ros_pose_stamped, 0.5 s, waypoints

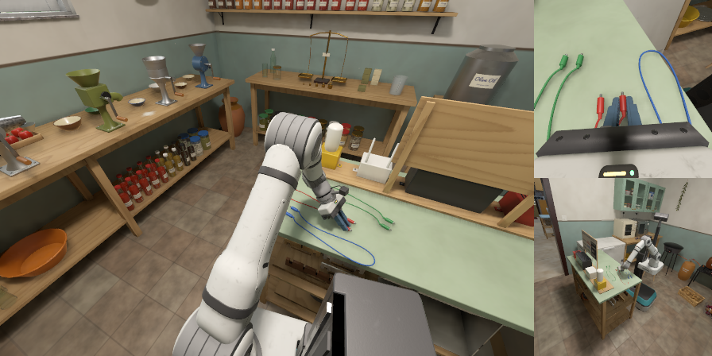R -213 -478 836, -66 28 -70, 40 92 -1, 12. Base. Head -75 40. Camera -54 69 1479, 20 -74 -64, -97 -26 0
pose: {position: {x: -0.2126, y: -0.4781, z: 0.8356}, orientation: {x: -0.190, y: -0.903, z: -0.075, w: 0.379}}
gripper: {position: 0.0117}
base: {forward: 0.0000, left: 0.0000, turn_left: 0.000}
head: {pan: -1.308, tilt: 0.700}

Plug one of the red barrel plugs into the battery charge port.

pose: {position: {x: -0.2148, y: -0.4810, z: 1.0094}, orientation: {x: -0.109, y: -0.932, z: -0.033, w: 0.343}}
gripper: {position: 0.0000}
head: {pan: -1.305, tilt: 0.699}
